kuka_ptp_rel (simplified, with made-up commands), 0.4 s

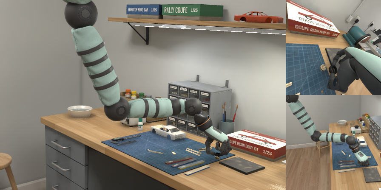R joints 16 16 80 39 -57 -6, 503 -250 24, 1 0 -100, 64 -77 1, 12, tips 15 27 108, 22 63 109, 5 45 63, -12 43 55, -28 40 51. Torso joints 481. Base. Camera -735 -1189 581, 64 74 -20, 76 -65 3

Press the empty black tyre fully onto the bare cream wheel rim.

PTP_REL {A1 8.22, A2 -4.17, A3 3.07, A4 -28.96, A5 1.85, A6 25.79}
GRIP(0.0)
